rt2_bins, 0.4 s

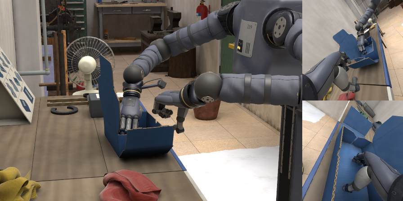R 492 -42 836, 1 1 -100, 34 94 2, 85, tips 16 -3 124, 21 94 125, 4 99 125, -12 95 121, -27 94 107. L 457 257 968, 18 -36 -92, -35 85 -40, 30, tips 16 -16 107, 16 -78 107, 6 -44 74, -10 -40 66, -21 -39 59. Base. Camera 818 1547 1372, -23 -94 -24, -97 24 0

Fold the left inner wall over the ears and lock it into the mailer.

0 128 128 128 128 128 128 75 128 130 128 128 128 128 128 125 128 128 128 128 128 128 128 128 129 128 127 128 129 174 128 129 130 128 127 130 128 128 130 128 128 128 128 128 128 128 128 128
